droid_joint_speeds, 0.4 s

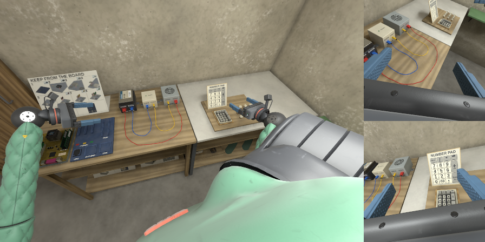R joints -9 -5 65 131 62 -68 138, 413 -652 280, 95 -16 -26, -18 -98 -6, 110. L joints 29 21 -26 105 -94 77 -49, 732 2 337, -1 -91 -42, -100 2 -1, 110. Torso joints 945. Base. Camera 121 -46 839, 51 -38 -77, -59 -81 0

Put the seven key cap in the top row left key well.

[0.05, 0.32, -0.04, -0.26, -0.38, -0.23, 0.29, 0.00, 0.00, 0.00, 0.00, 0.00, 0.00, 0.00, 0.00, 0.00, 0.000, 0.000, -0.001, -0.001]
